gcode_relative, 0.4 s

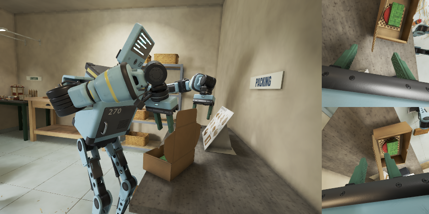R 594 -192 246, 0 37 -93, -100 0 0, 40. L 592 156 248, 1 -36 -93, -100 0 -1, 78. Base. Camera 903 -655 391, -58 80 -12, 81 59 5

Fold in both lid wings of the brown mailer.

T1 G91 G1 X0.3 Y3.0 Z-8.4
T2 G91 G1 X0.7 Y-3.3 Z-7.9 A0.0 B0.0 C0.0 S40.1
